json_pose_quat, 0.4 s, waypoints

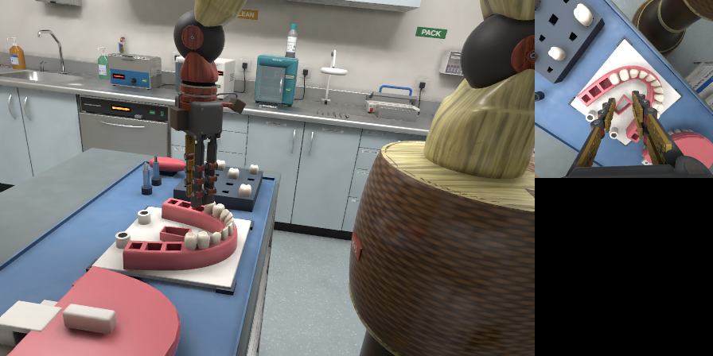R 524 -35 117, 0 0 -100, -62 78 1, 33. Base. Camera 415 565 404, -4 -92 -38, -100 0 10
{"arm": {"position": [0.524, -0.035, 0.117], "rotation": [0.000, 0.330, -0.944, -0.003], "gripper": 0.033}, "base": [0.000, 0.000, 0.000]}

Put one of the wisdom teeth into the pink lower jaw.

{"arm": {"position": [0.530, -0.143, 0.117], "rotation": [-0.001, 0.532, -0.847, 0.002]}}
